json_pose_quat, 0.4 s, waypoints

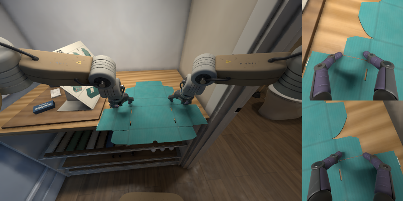R 574 -151 21, 55 0 -84, -18 -98 -12, 53, tips 0 -35 146, 0 35 146. L 547 168 20, 54 9 -84, 34 -93 12, 54, tips 0 36 146, 0 -35 146. Base. Head 1 40. Camera 125 1 413, 76 1 -65, 2 -100 0
{"right": {"position": [0.574, -0.151, 0.021], "rotation": [0.031, -0.953, 0.106, -0.283], "gripper": 0.053, "thumb": [0.000, -0.035, 0.146], "index": [0.000, 0.035, 0.146]}, "left": {"position": [0.547, 0.168, 0.020], "rotation": [0.007, 0.941, 0.181, 0.287], "gripper": 0.054, "thumb": [0.000, 0.036, 0.146], "index": [0.000, -0.035, 0.146]}, "base": [0.000, 0.000, 0.000], "head": [0.016, 0.702]}

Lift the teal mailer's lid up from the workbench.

{"right": {"position": [0.512, -0.124, 0.054], "rotation": [0.026, -0.972, 0.058, -0.224], "gripper": 0.056, "thumb": [0.000, -0.036, 0.146], "index": [0.000, 0.037, 0.147]}, "left": {"position": [0.601, 0.176, 0.044], "rotation": [0.105, 0.946, 0.109, 0.287], "gripper": 0.000, "thumb": [0.000, 0.019, 0.142], "index": [0.000, -0.013, 0.140]}, "head": [0.013, 0.703]}
